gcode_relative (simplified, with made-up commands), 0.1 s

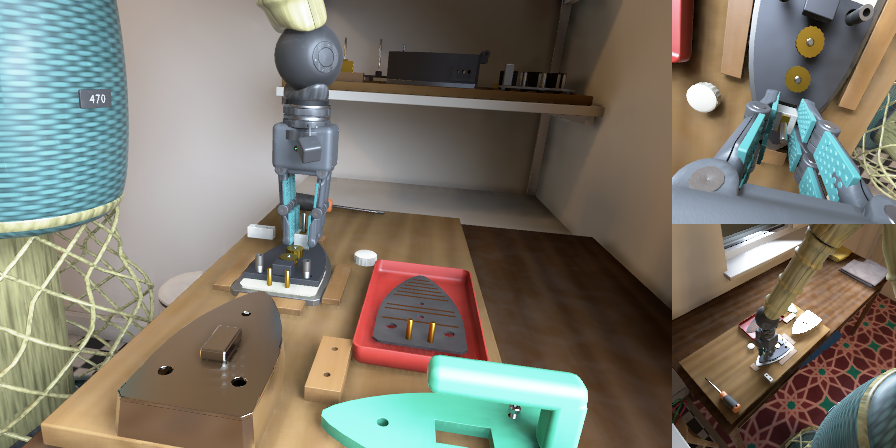R 559 -6 65, 0 0 -100, -99 -15 0, 21. Camera 798 -593 280, -29 90 -31, 94 32 5

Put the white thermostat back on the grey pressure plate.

G91 G1 X0.5 Y-0.1 Z-2.3 A0.0 B0.0 C0.0 S0.0
